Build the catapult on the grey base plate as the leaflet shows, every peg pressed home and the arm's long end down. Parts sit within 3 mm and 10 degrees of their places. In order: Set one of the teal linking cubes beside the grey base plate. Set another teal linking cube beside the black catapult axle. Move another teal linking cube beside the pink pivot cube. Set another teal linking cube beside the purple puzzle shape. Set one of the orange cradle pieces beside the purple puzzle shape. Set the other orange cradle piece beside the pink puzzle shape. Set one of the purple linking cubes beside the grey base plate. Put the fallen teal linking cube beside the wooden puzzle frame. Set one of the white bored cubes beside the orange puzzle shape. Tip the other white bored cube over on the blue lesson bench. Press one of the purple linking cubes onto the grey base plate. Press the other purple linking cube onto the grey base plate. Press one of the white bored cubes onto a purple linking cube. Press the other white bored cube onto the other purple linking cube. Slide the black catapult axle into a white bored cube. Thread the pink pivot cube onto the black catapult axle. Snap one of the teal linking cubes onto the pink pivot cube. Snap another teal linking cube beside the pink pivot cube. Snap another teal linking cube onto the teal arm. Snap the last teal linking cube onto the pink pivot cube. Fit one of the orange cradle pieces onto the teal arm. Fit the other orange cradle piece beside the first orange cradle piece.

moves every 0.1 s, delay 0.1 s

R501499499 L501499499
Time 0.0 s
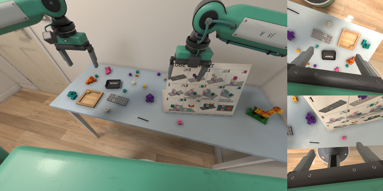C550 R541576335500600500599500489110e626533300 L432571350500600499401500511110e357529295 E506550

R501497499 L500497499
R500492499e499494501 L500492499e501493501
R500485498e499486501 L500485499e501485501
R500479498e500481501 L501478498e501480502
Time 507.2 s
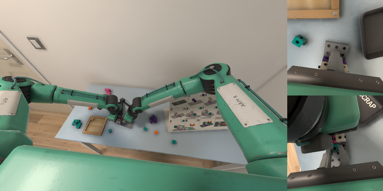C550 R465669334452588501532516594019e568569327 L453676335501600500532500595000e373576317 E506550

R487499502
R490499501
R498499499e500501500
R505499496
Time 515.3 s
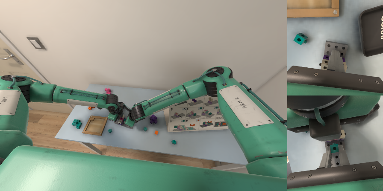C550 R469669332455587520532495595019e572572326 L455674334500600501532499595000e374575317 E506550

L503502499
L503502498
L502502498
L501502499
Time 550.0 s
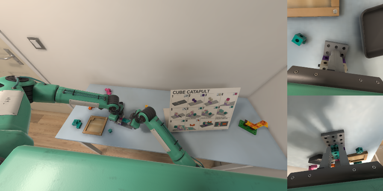C550 R474669329447582519468501405019e561655252 L455676335500600500532500595000e375576318 E506550

R500499499
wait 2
R498499500
R497499501
R495499501
R494499501
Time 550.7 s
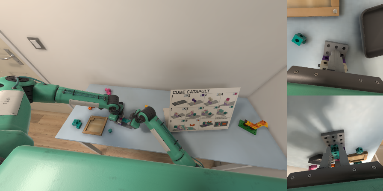C550 R473669329447583519468501405019e560655252 L455676335499600500532500595000e375576318 E506550

R494499501
R493499501
R492500502
R491500502
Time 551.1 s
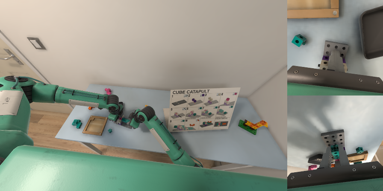C550 R473669329447583519468501405019e559655253 L454676335499600500532500595000e374576318 E506550

hold
R493499501
R497499500
R500499498
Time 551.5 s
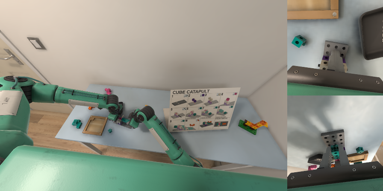C550 R472669330448583519468501405019e559655253 L454676335499600500532500595000e374576317 E506550

R503499498
R504499497
hold
R501499499
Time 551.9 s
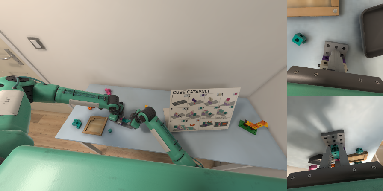C550 R474669329447583519468501405019e560655252 L455676335500600500532500595000e375576318 E506550

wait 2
R500499499500500500513
R501497499
R503489498
R505482498501500501500e503499505
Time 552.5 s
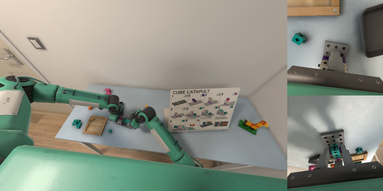C550 R474669329447583519468501405032e560655252 L455676335500600500532500595000e375576318 E506550

R497483501502500507500e502500500
R488489504503500513500e498502493
R483494506505500516500e496503488
R482498507505500516500e497503487
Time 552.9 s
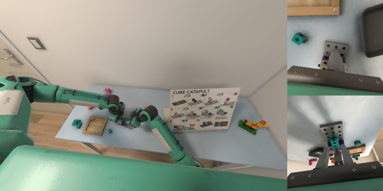C550 R472663329439576521468500405032e560655251 L455676335500600500532500595000e375576318 E506550

R486505505503500511500e497502491
R492512502502500505500e498501495
R496514501501500502500
R498513500
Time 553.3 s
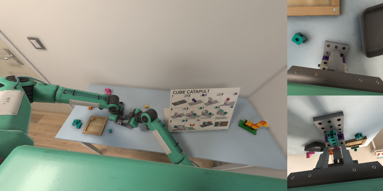C550 R466665332427564524468500405032e559656247 L455676335500600500532500595000e375576318 E506550

R499508500
hold
hold
hold
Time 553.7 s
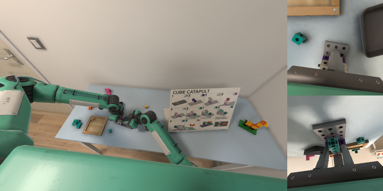C550 R465669332427564524468500405032e559656246 L455676335500600500532500595000e375576318 E506550

R498501500502500504500
R496503500503500507500
R498503499502501505500
hold
